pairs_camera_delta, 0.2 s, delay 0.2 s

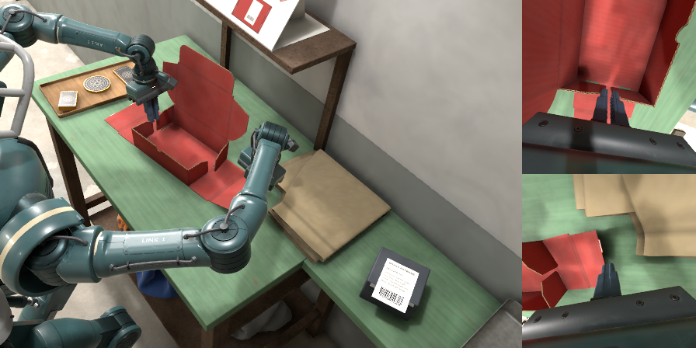R -19 37 1230, -21 57 80, 73 63 -25, 0. L -308 -165 1368, -1 74 67, -66 51 -56, 7. Base. Camera 1780, 11 -68 -72

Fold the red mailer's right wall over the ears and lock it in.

R: position x=+3 y=+4 z=+2 rotation rx=+0.1 ry=-0.1 rz=+0.0 grip=+1 | L: position x=-2 y=+8 z=+10 rotation rx=-0.2 ry=-0.6 rz=+0.6 grip=+3 | base forward=+0 left=+0 turn_left=+0.0
